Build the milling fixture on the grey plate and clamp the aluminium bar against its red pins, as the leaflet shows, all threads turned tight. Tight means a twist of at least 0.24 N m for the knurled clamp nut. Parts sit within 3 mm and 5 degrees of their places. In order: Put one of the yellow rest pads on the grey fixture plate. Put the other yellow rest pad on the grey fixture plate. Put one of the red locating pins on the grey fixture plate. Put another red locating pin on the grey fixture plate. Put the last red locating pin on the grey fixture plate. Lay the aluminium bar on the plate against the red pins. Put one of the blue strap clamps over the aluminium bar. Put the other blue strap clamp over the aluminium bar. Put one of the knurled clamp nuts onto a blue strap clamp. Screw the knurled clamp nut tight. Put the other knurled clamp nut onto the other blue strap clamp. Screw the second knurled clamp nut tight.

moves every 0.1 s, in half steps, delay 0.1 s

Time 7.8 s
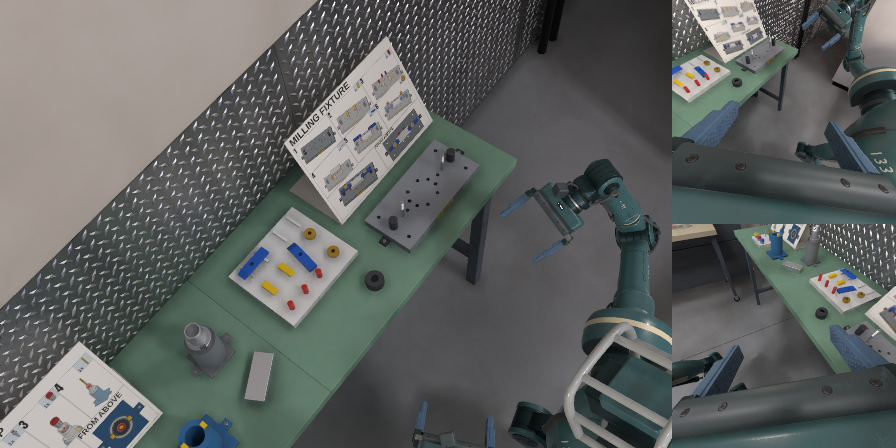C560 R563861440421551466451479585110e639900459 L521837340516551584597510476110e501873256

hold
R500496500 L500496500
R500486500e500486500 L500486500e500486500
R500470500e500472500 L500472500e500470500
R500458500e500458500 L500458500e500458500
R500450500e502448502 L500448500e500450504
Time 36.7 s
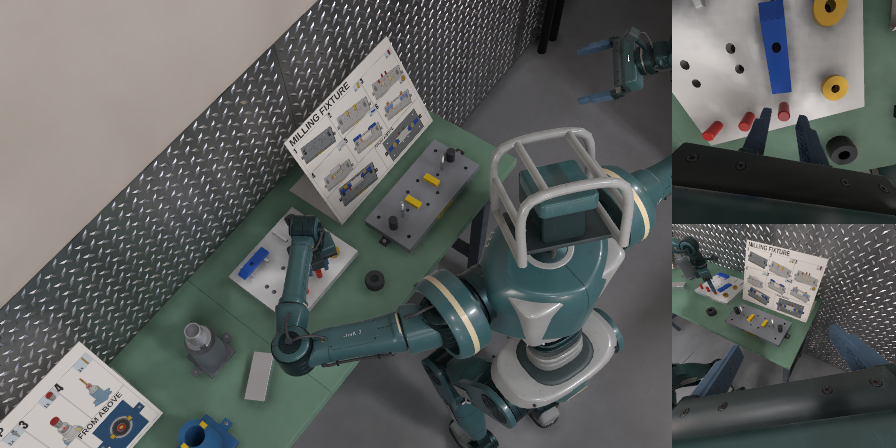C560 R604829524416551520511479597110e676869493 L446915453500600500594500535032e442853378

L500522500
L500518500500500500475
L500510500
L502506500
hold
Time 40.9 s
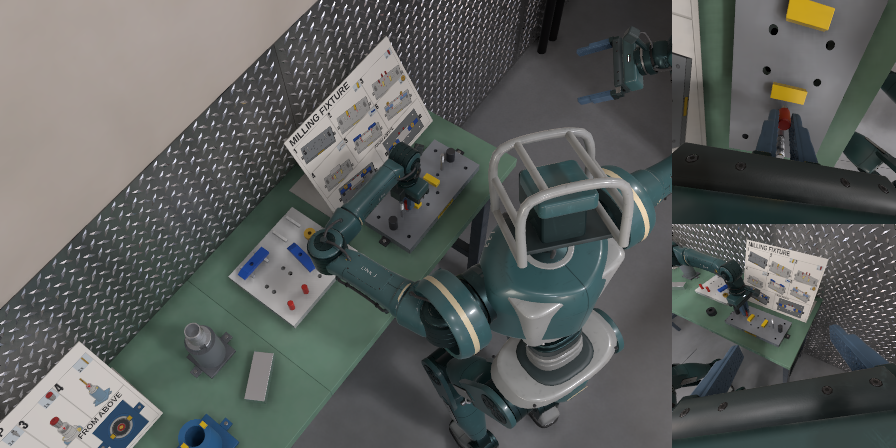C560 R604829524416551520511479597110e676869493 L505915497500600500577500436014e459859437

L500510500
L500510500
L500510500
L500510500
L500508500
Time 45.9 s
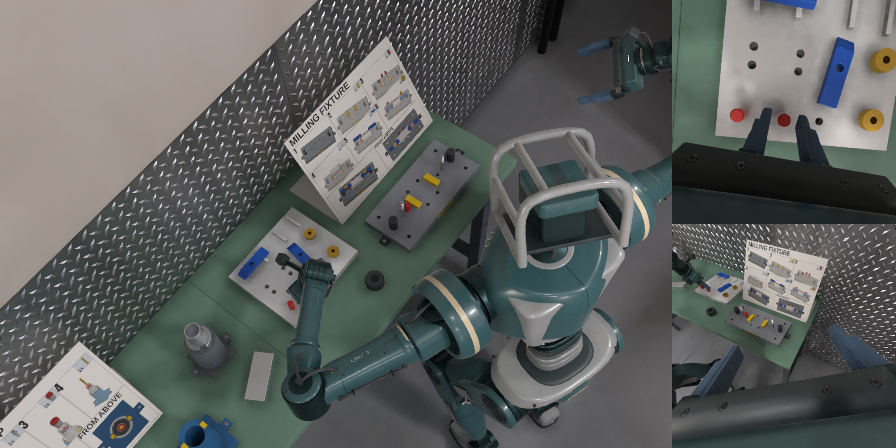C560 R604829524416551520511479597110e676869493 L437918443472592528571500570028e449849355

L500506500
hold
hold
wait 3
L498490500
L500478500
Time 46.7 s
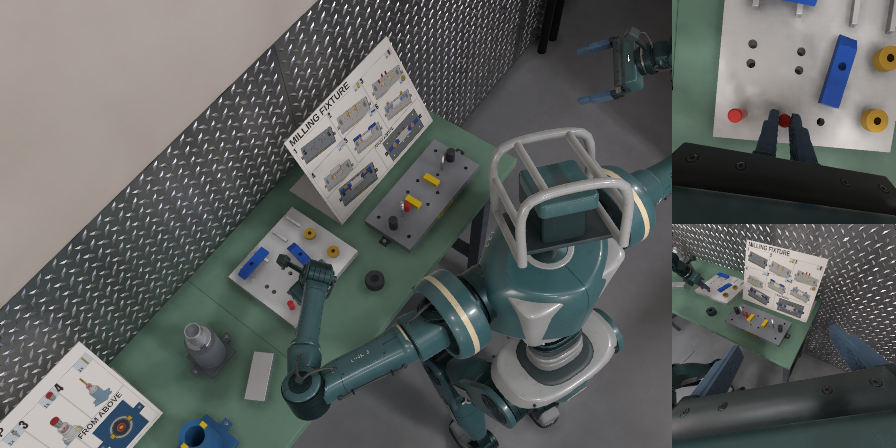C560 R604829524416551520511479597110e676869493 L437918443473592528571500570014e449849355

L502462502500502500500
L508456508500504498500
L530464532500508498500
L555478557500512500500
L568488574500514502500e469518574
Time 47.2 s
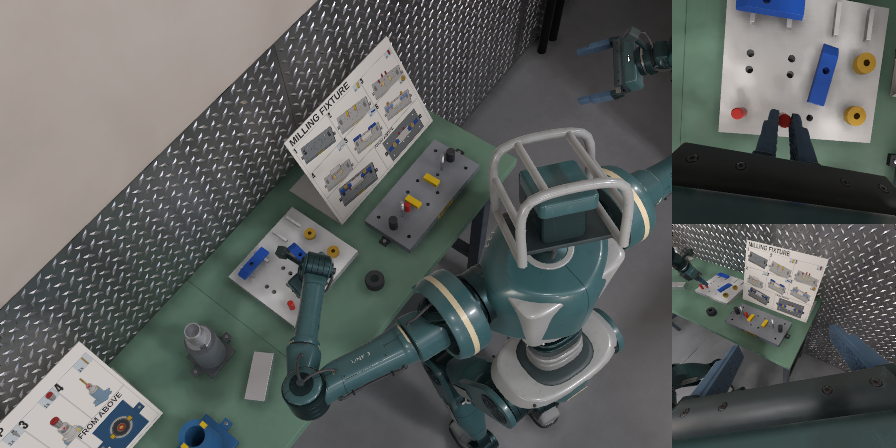C560 R604829523416551520511479597110e676869493 L442909447474592529574500567014e447850359

L573492579500514500500e473522589
L575492579500514500500e476522595
L576496577500514498500
L573492579502514500500
L575492579502514500500
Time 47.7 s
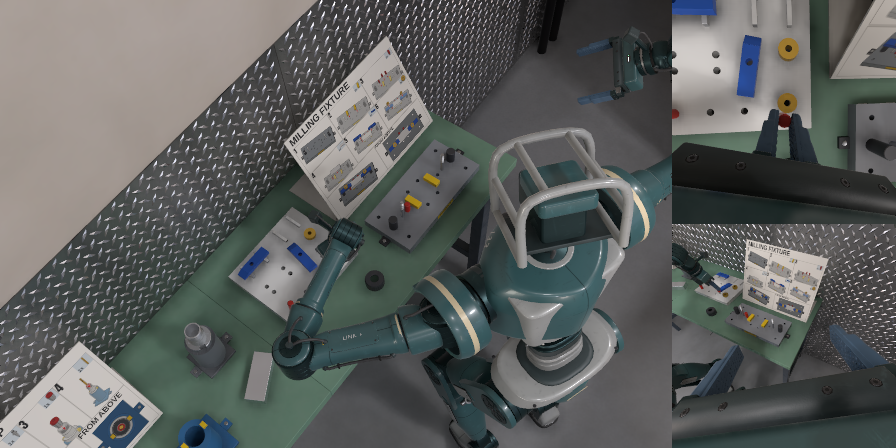C560 R604829524416551520511479597110e676869493 L461907468478592532582500557014e442856384

L576492577500514500500
L576492577500514500500
L575492579500514500500
L575492579500514500500e526502602
L576492577502514498500e532496596
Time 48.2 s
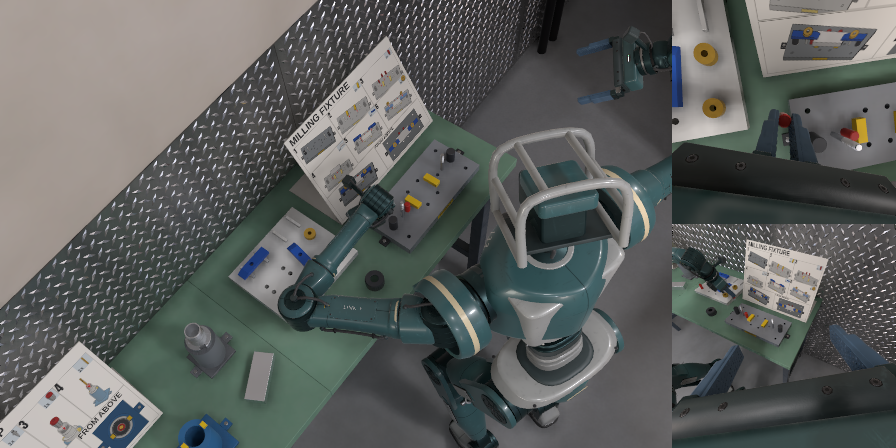C560 R604829524416551520511479597110e676869493 L484905490482592534589500545014e446859413

L576492577502514498500
L574492577500514500500
L574492577500514500500
L576492577502514500500
L572494572502514500500
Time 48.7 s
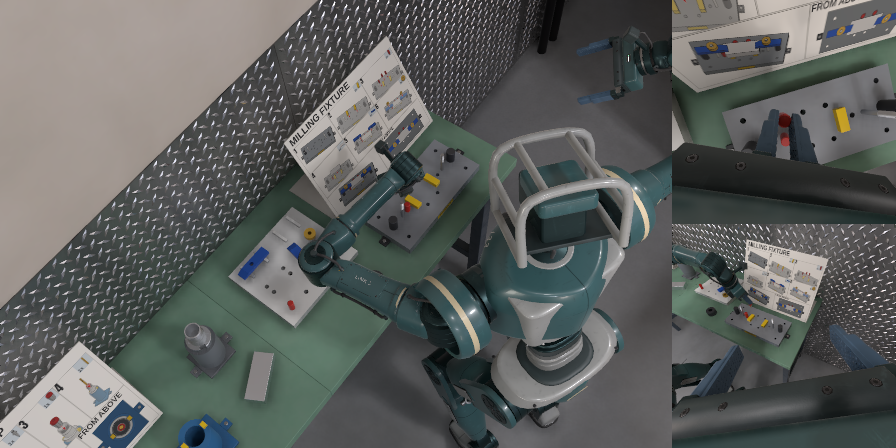C560 R604829524416551520511479597110e676869493 L502903509487592536594500534014e459859437

L557516558502512500500
L536538538502512500500
L517542517
L504532504
L500518500
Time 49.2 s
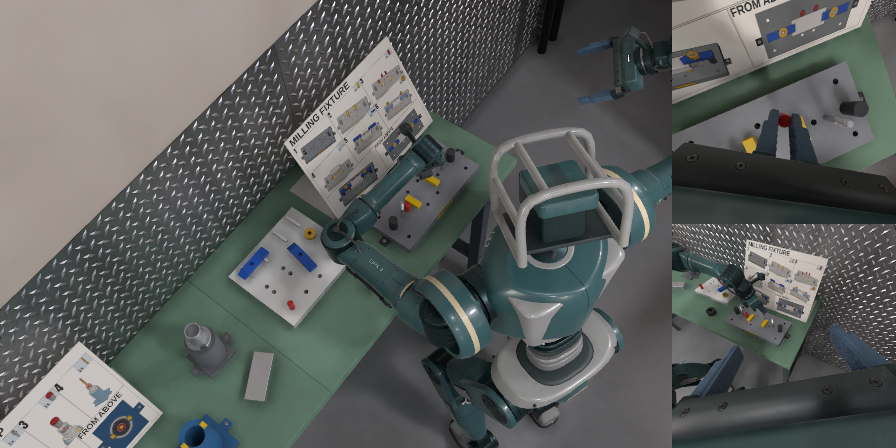C560 R604829524416551520511479597110e676869493 L513910520490592538597500525014e467863444

hold
hold
hold
L500502498
L500506498
L500510500
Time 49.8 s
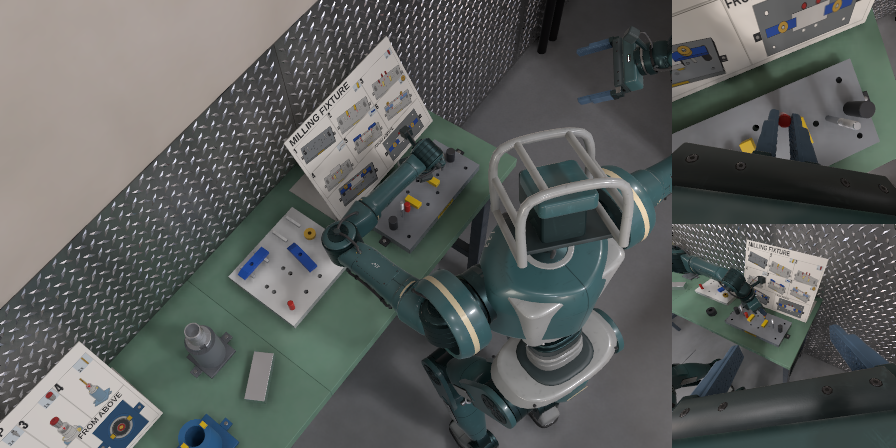C560 R604829524416551520511479597110e676869493 L513912520490592538597500525014e467863444

L498510500
L500510500
L500510498
L500512500
L500512500
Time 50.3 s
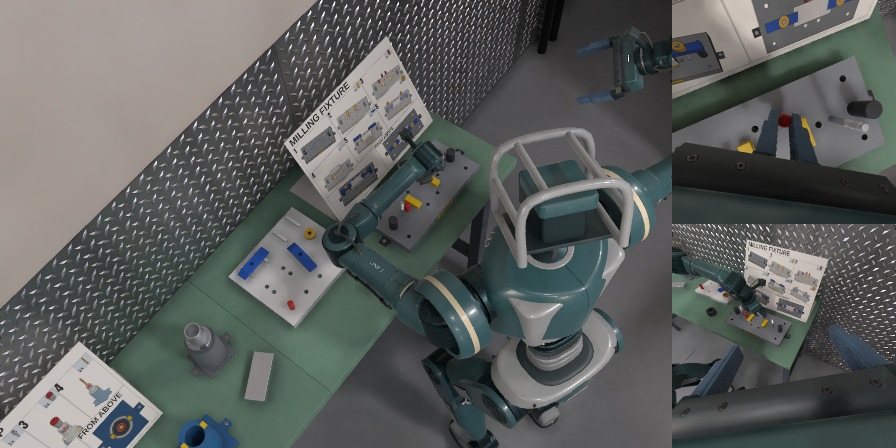C560 R604829524416551520511479597110e676869493 L513915520490592538597500525014e467865443

L498512500
L498510500
L498510500
L498510500
L498508500
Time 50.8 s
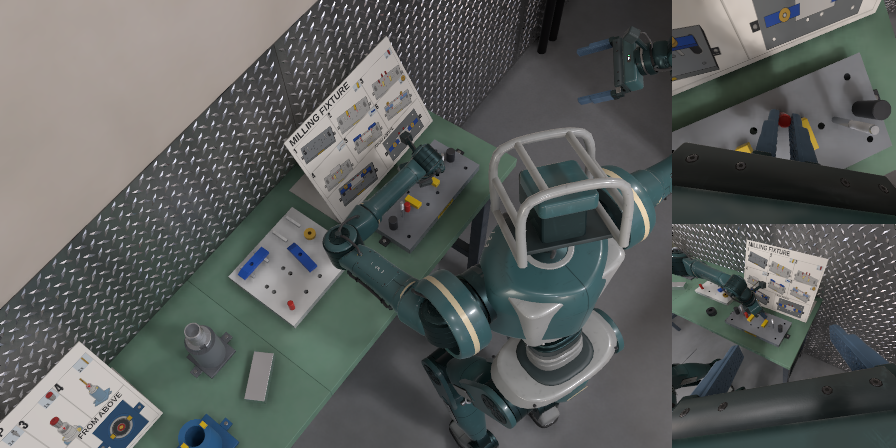C560 R604829523416551520511479597110e676869493 L513917520491592538597499525014e467866443

hold
hold
L500500500500500500500
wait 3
L500500500500500500511
hold
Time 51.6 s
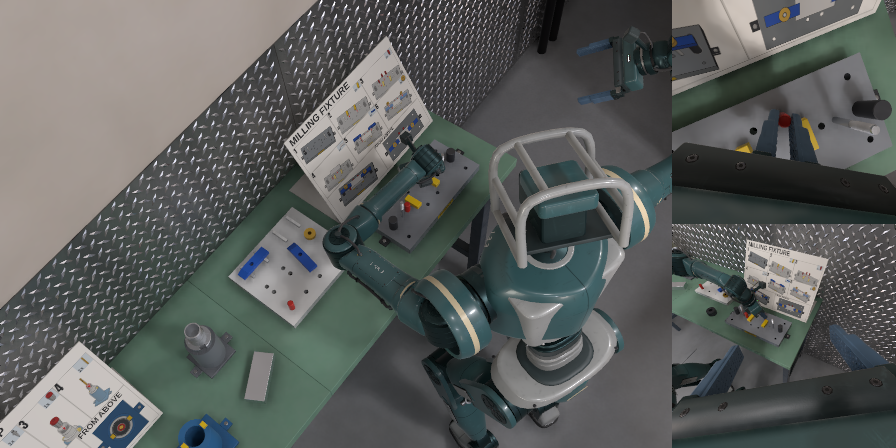C560 R604829523416551520511479597110e676869493 L513917520491592538597499525014e467866443

hold
hold
L500496500
L500488500498500500500
L494474494498498500506
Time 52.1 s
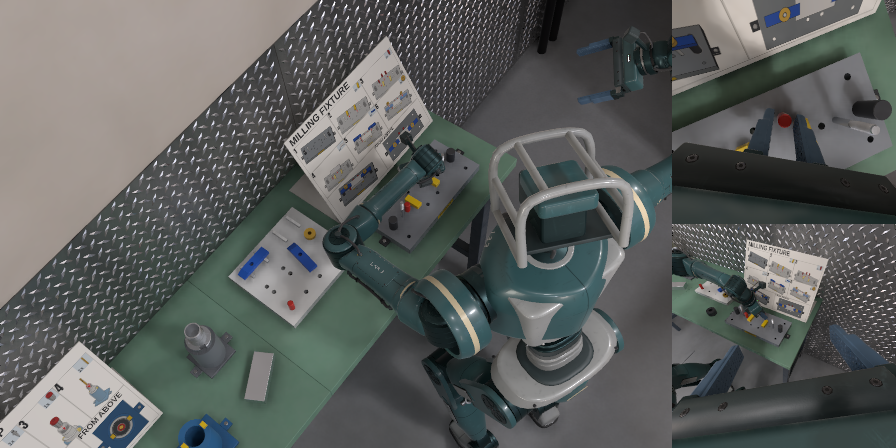C560 R604829524416551520511479597110e676869493 L513917520491592538597499525025e467865443

L481458481500492500500
L462456462500488500500
L441472440500486500500
L426488425500484500500
L421496419498482500500
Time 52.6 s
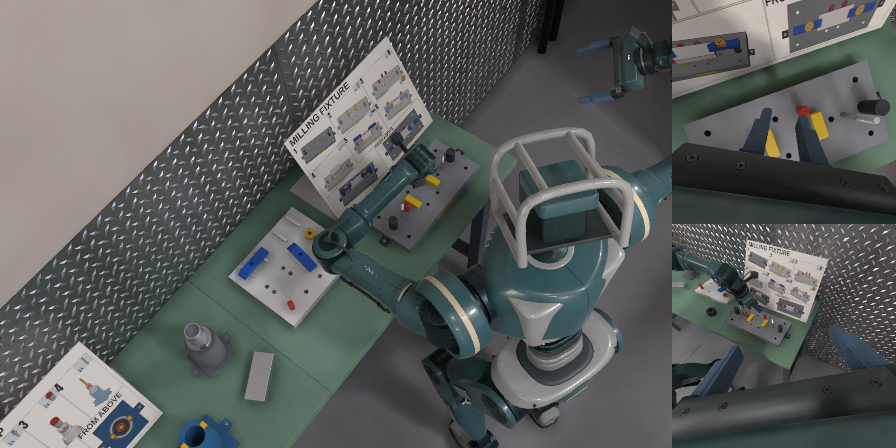C560 R604829524416551520511479597110e676869493 L503908510487592537594499534031e457862433

L421498417498482500500
L423498417498484500500
L423498417498484500500
L421496419500484500500
L421496419500484500500e474480398
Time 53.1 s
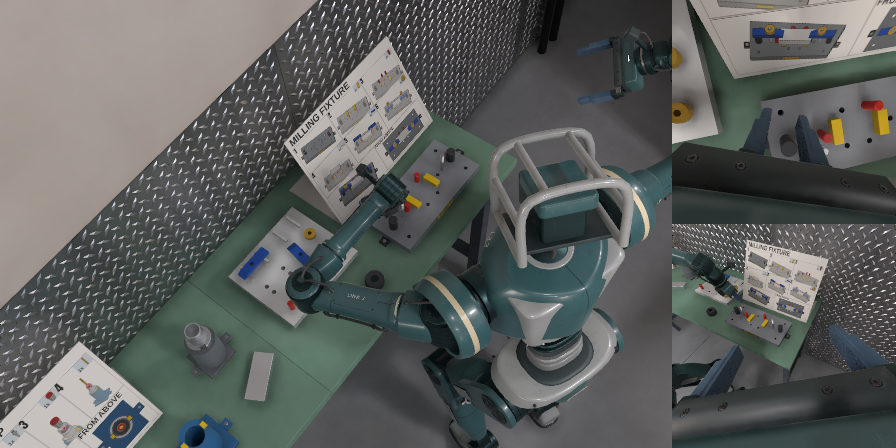C560 R604829524416551520511479597110e676869493 L482907488482592534588499548031e445861407

L421496417498484500500e480476395
L423496419498482500500e488476395
L423496419500482500500
L421496419500484500500
L421496417498484500500
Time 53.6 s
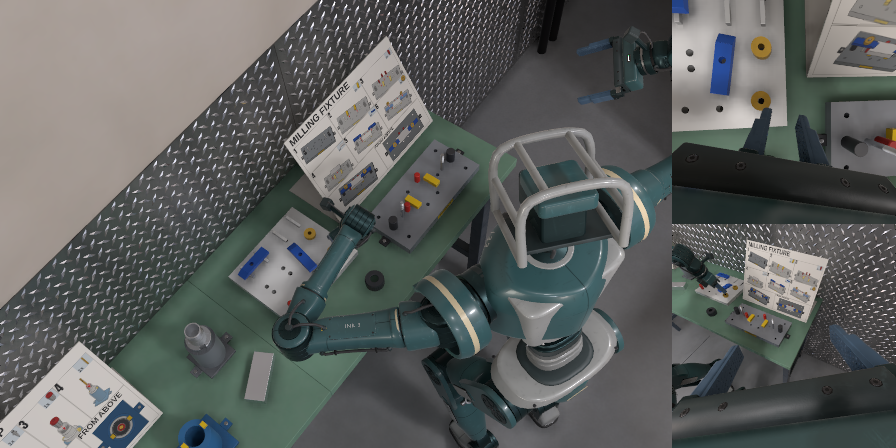C560 R604829524416551520511479597110e676869493 L461906466477592531579499561031e442854378

L423496417498484500500
L423496417500484500500
L423496417500484502500
L421494417500484502500
L426502423500484500500
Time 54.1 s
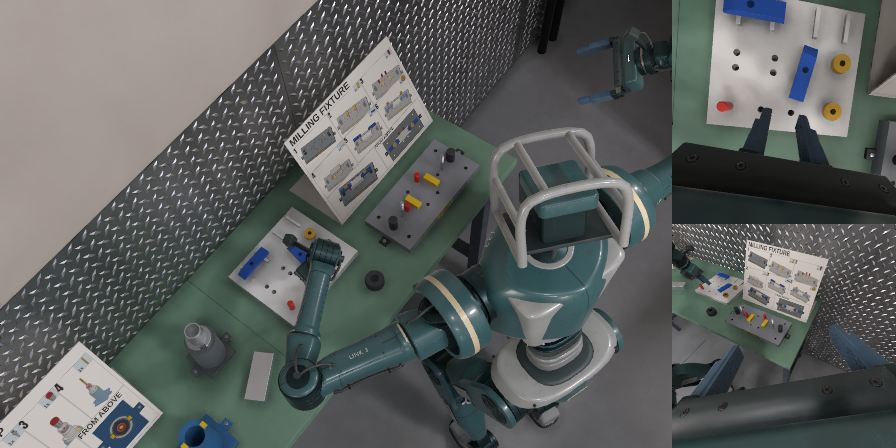C560 R604829523416551520511479597110e676869493 L437905442472592526568500573031e450847353

L440516436500484500500
L457530455498486500500
L479534479498492500500
L494528494
L500514500
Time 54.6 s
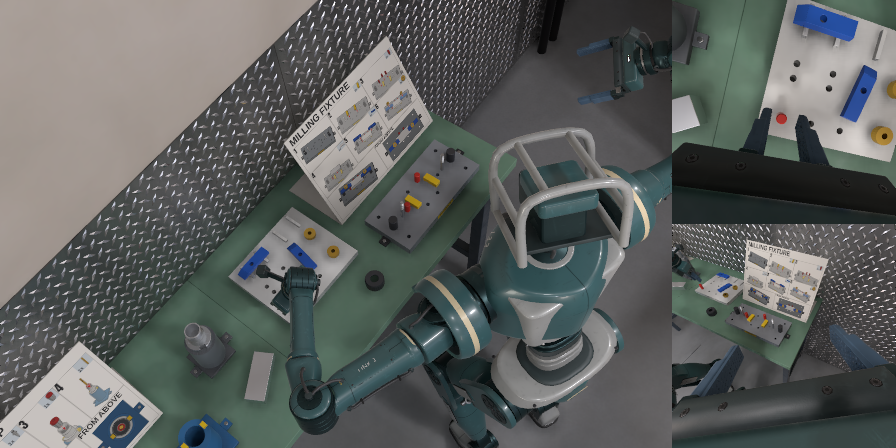C560 R604829524416551520511479597110e676869493 L428911432470593523561500579031e454844347

L500504500
hold
hold
L502508500
L504516498
L504522498
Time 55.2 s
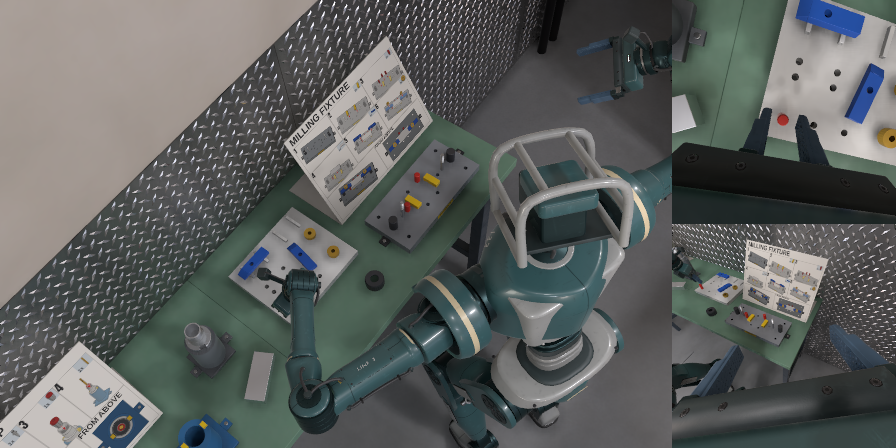C560 R604829524416551520511479597110e676869493 L428913432470592523561500579031e454844347

L502524498
L500522500
L500518500500500500476
L500512500
L500506500
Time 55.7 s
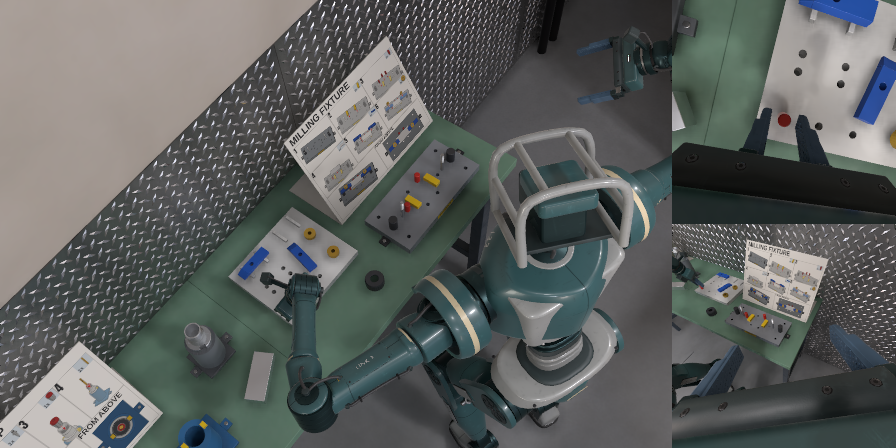C560 R604829524416551520511479597110e676869493 L428918432470593523561500579024e453845348

hold
hold
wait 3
L500490500
L500476500
L500460502500502500500
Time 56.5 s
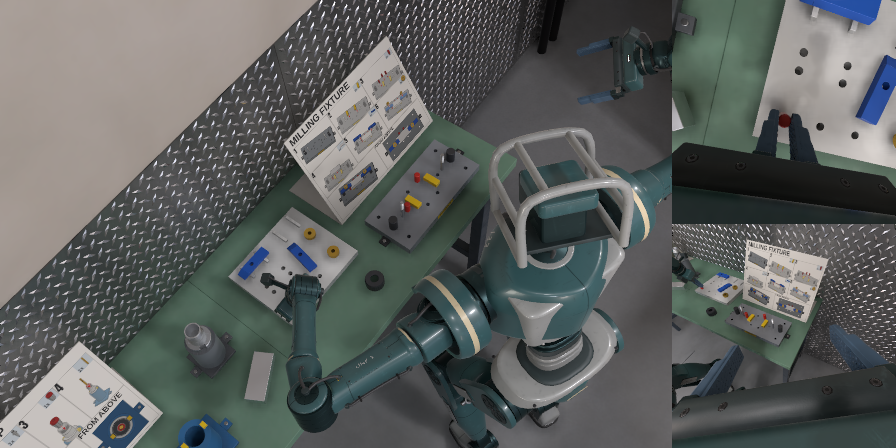C560 R604829524416551520511479597110e676869493 L428917432470593523561500579014e453845347

L508456508500504500500
L530466534500510500500
L556480561500514500500
L572490576500516500500
L575492581500516500500
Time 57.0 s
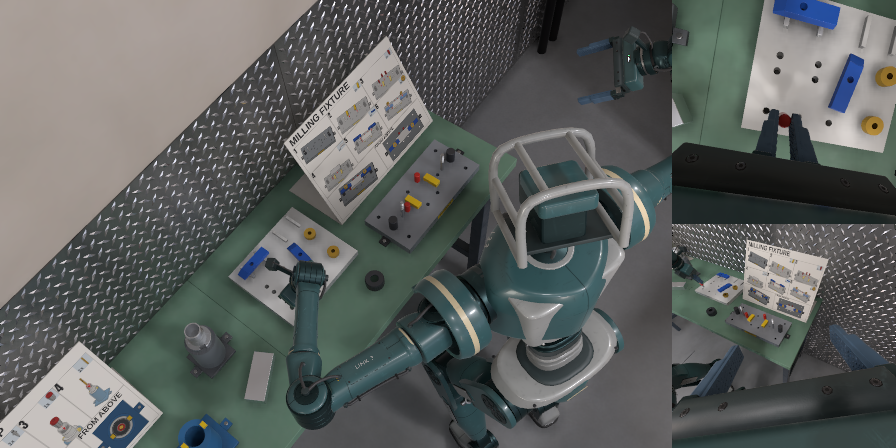C560 R604829523416551520511479597110e676869493 L437909441472593525567500574014e449848354

L575492581500516500500e465522580
L575492581502516500500e471518586
L575492581502516500500e478524597
L577494579500516498500e484528601
L575494579500516498500e490520604
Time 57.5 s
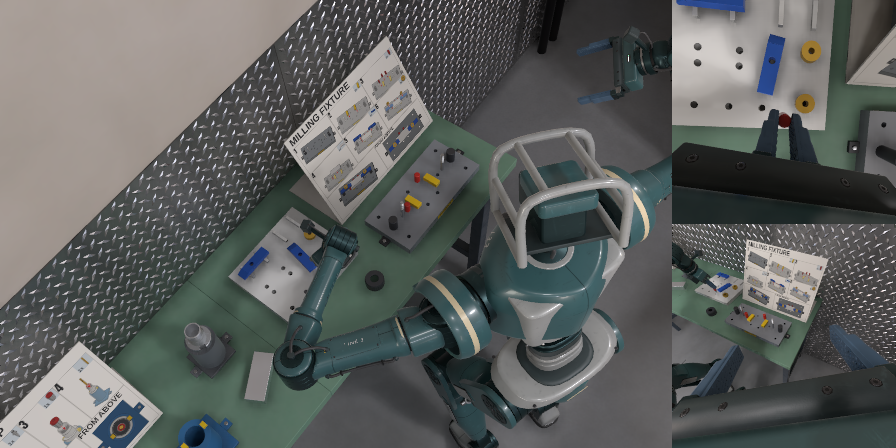C560 R604829524416551520511479597110e676869493 L457907462476592530577500563014e442855379

L575492579500516500500
L575492581502516500500
L575492581502516500500
L575492579500516500500
L577492579500516500500
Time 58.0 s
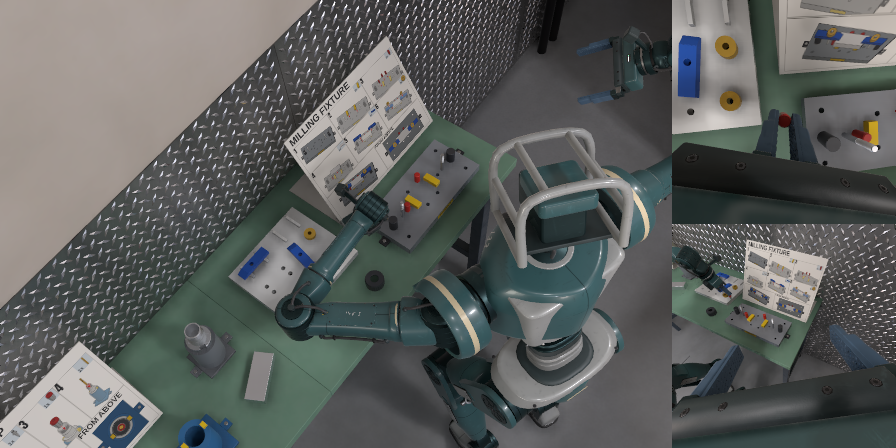C560 R604829524416551520511479597110e676869493 L480905485481593533587500550014e445859407

L577492579500516500500
L575492579502516500500
L575492579502516500500e545494589
L572496574502516500500
L557516559500514500500
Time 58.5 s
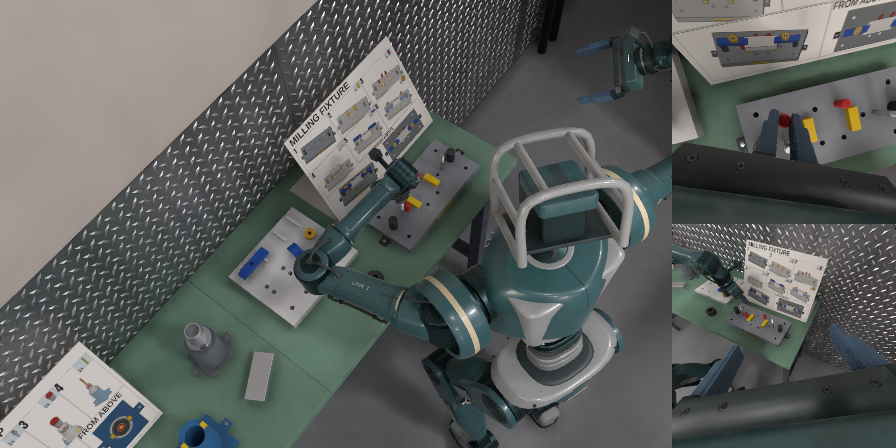C560 R604829524416551520511479597110e676869493 L498903504485592535592500538014e456859432

L540536540500512500500
L519542519502508498500
L504534504
L498518500
hold
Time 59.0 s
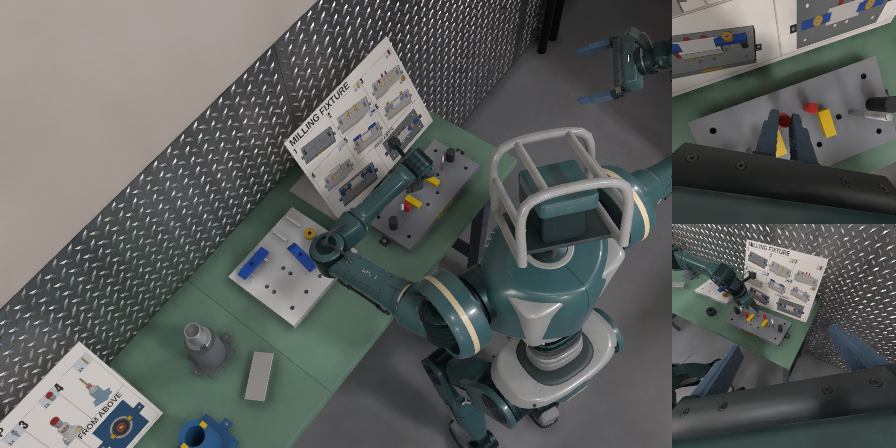C560 R604829523416551520511479597110e676869493 L505911512489592537595499531014e460863437

hold
hold
L500500498
L502504498
L504508498
L504508498
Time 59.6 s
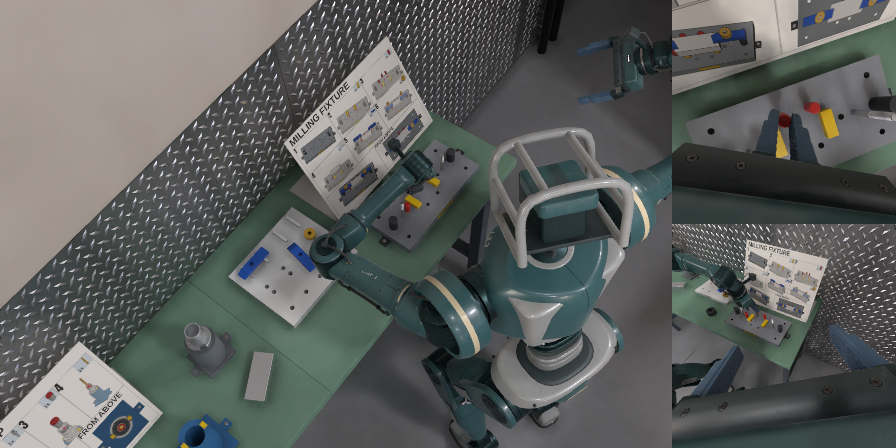C560 R604829524416551520511479597110e676869493 L506912511489592537595499531014e460864436

L502508498
L500510498
L500512500
L500512500
L500512500498500502500
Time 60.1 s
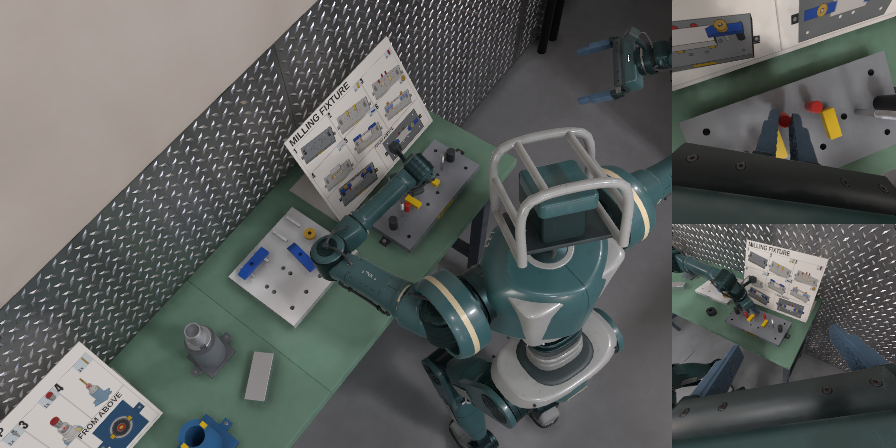C560 R604829524416551520511479597110e676869493 L506915511489592537595499531014e460865436

L500510500
L500510500
L500510500
L500508500
L500506498
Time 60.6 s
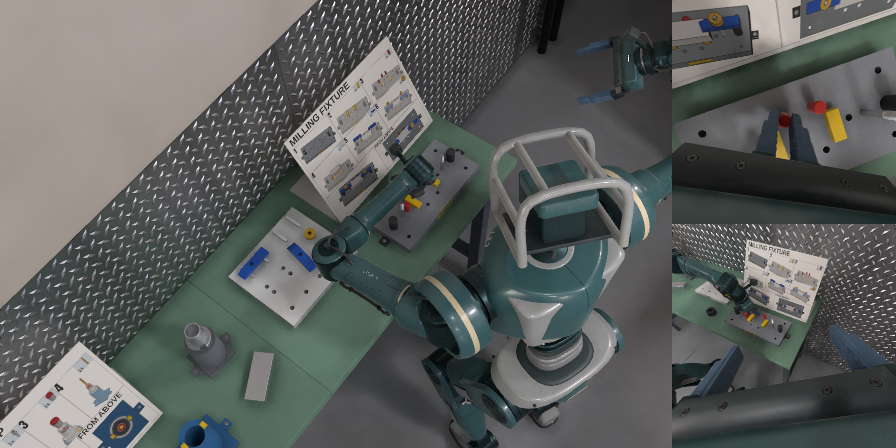C560 R604829523416551520511479597110e676869493 L506917511488592536595500531014e461866437

hold
hold
L500500500500500500500
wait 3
L500500500500500500511
hold
hold
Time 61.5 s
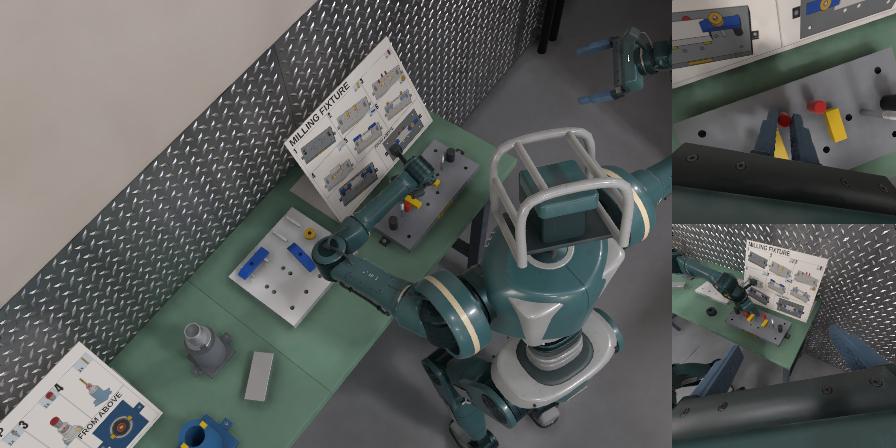C560 R604829524416551520511479597110e676869493 L506917511488592537595500531025e461866436

hold
L500496500
L500488500
L498470498498502498540
L496442494498504498540
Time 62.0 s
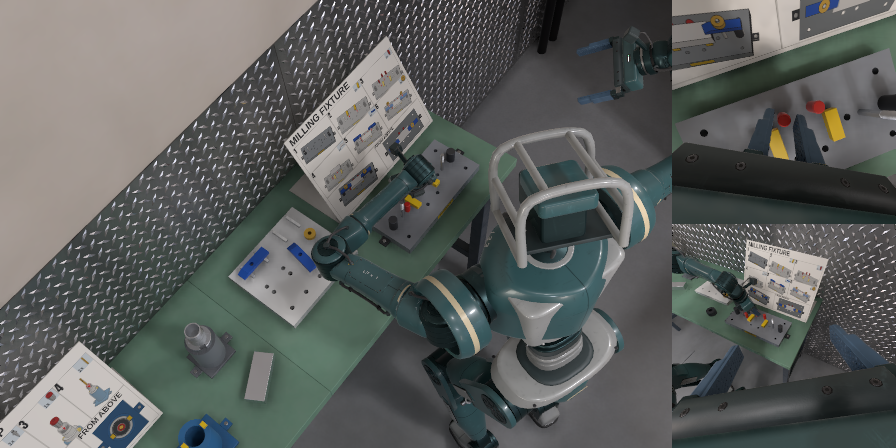C560 R604829524416551520511479597110e676869493 L506914511488592536595500531029e460865436

L483434483500506500539
L456458457500508500500
L432488434500508500500
L422502425500508500500
L422504425500508500500
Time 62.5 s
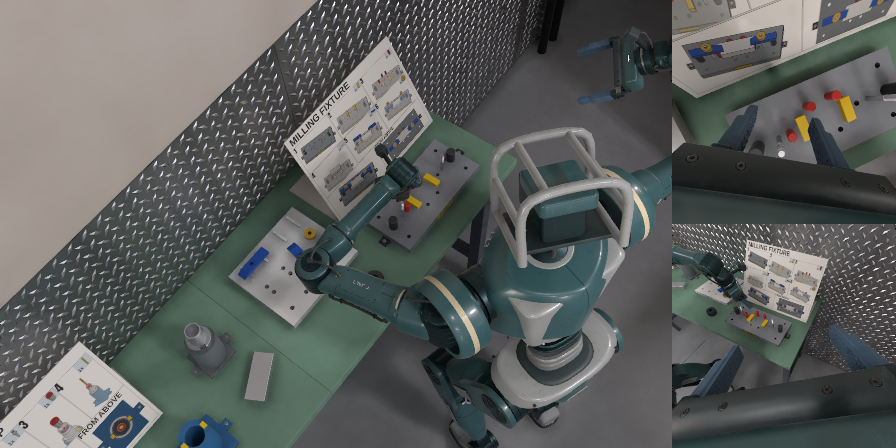C560 R604829523416551520510479597110e676869493 L493905499491592537597500524068e450860421

L424504425498510500500
L424504423498510500500
L424504423500508500500
L424506423500508500500e487478385
L426506423500508500500e497472390
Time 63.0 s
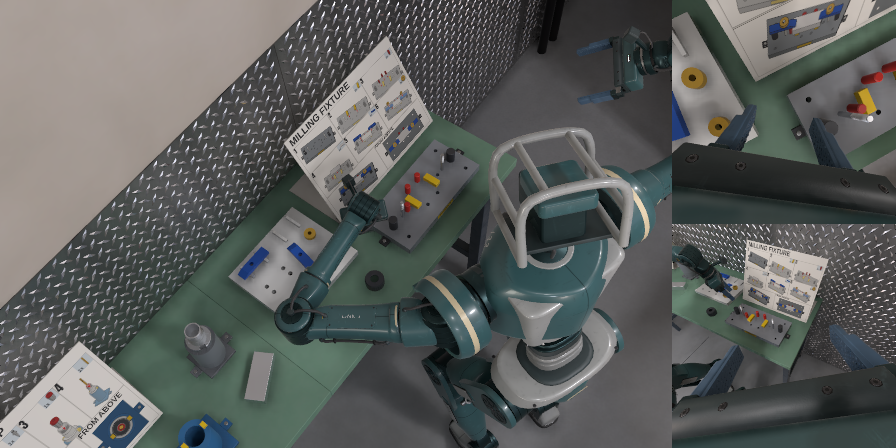C560 R604829523416551520511479597110e676869493 L473906478494592538599500516068e442857390

L427504421500508500500
L429504420498508500500
L429504418498508500500
L431504416500510500500
L433504416500510500500
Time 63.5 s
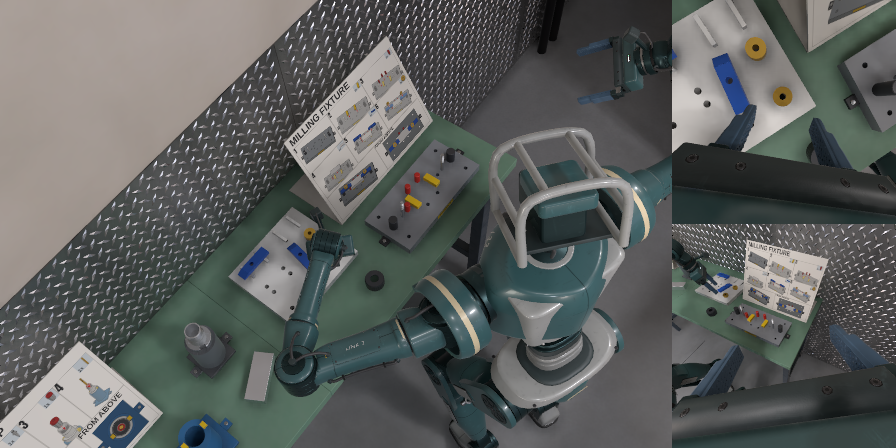C560 R604829524416551520511479597110e676869493 L454907457497593538600500508068e446850361

L435504414500508500500
L437504414500508500500
L437504412498508500500
L439504410498510502500
L443504408500510502500
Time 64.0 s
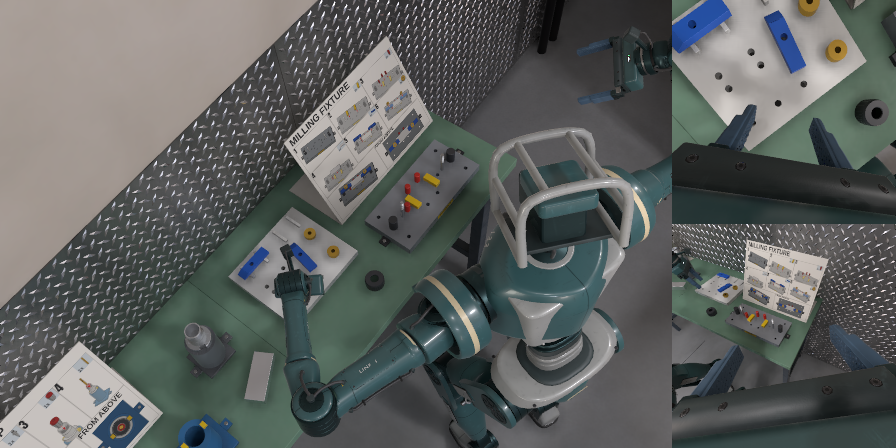C560 R604829524416551520511479597110e676869493 L436908434500593538600500500068e457842342

L443504408500508500500e539486454
L445506409498508500500
L445504409500510500500
L446506407500510500500
L446504407498508500500
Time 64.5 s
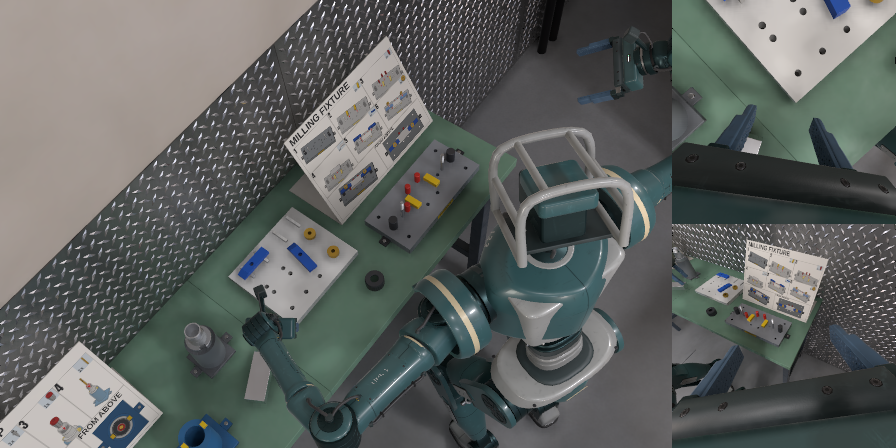C560 R604829524416551520511479597110e676869493 L421910409504592538600500492068e466838333

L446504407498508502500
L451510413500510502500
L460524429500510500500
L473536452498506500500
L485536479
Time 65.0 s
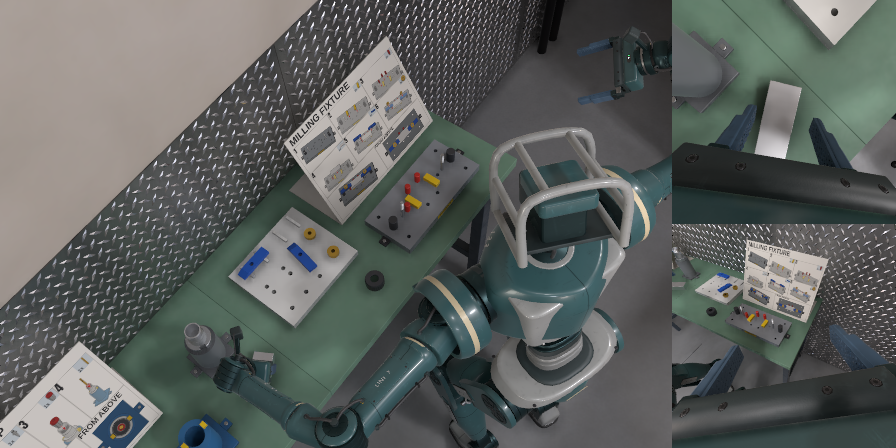C560 R604829523416551520511479597110e676869493 L410914389506593537599499484068e467839332

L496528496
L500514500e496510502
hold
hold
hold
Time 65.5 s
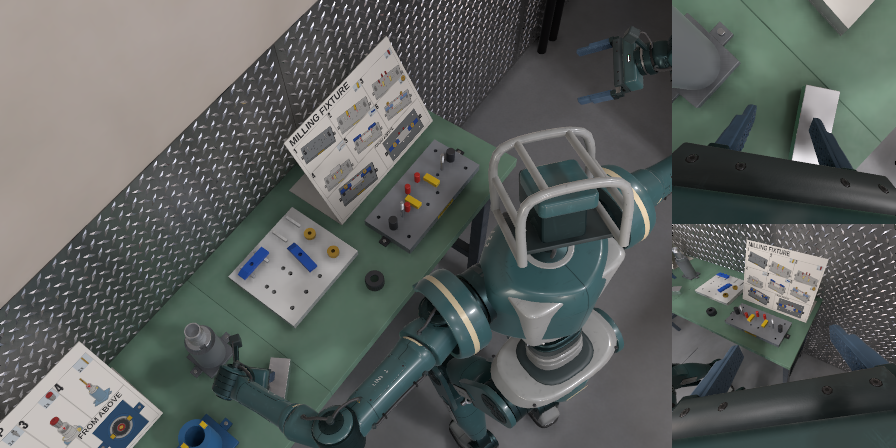C560 R604829523416551520511479597110e676869493 L409918388506593537599500484068e466840332

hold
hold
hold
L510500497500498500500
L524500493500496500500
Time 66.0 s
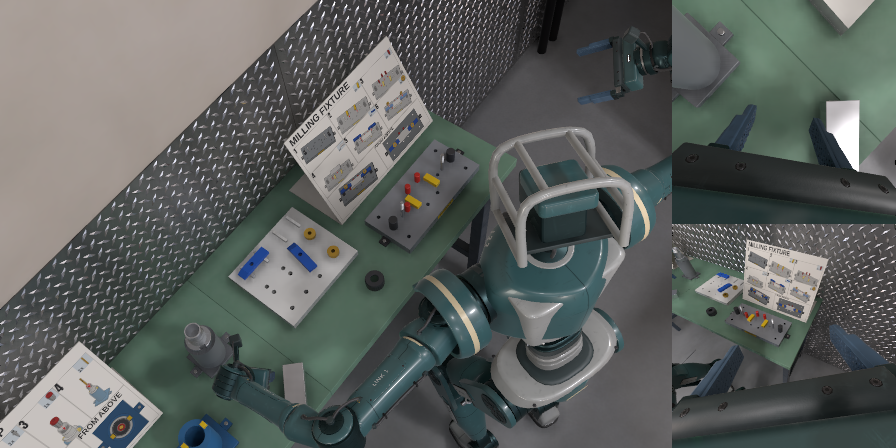C560 R604829524416551520511479597110e676869493 L410918388506593537599500485068e467840332

L543500485500490500500
L559500480500484500500
L570500476500480500500
L568500476500482500500
L551500481500486500500
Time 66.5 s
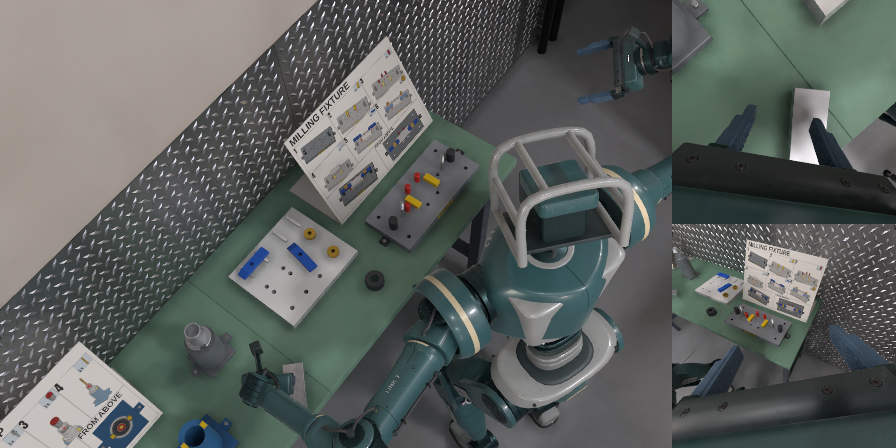C560 R604829524416551520511479597110e676869493 L425918383500593537600500499068e479833323

L531500490502492500500
L514500497
L504500498500500498500
hold
L500500500
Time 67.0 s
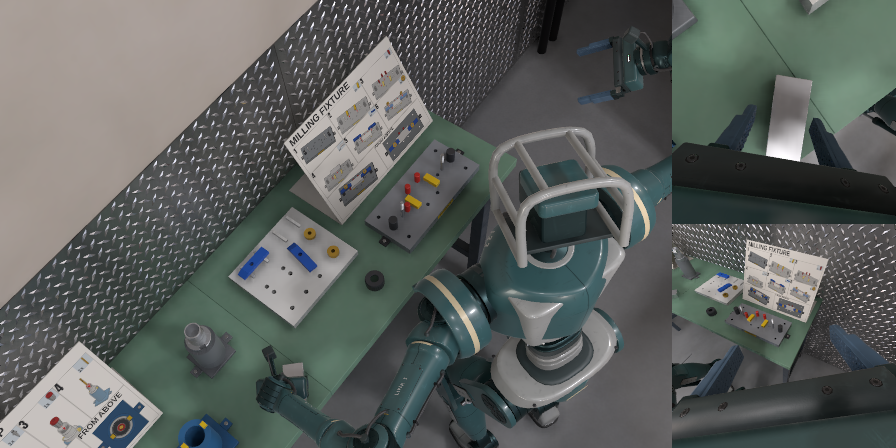C560 R604829524416551520511479597110e676869493 L429918381499593537600500502068e483832321

hold
L504500500500498500500
L506502498500494500500
L508506494500490500500
L510512495500490500500
L508524496500494500500
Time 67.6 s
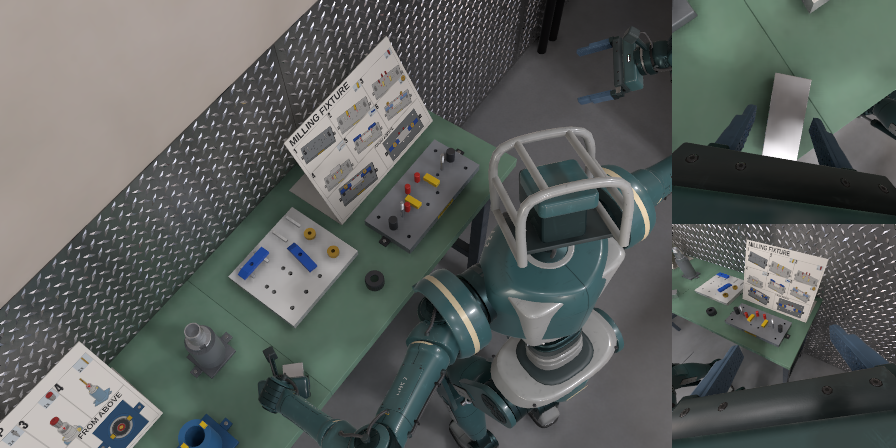C560 R604829524416551520511479597110e676869493 L431919381498593537600500507068e484830321

L502530498
L500526500
L500518500500500500471e494512502
L500510500
hold
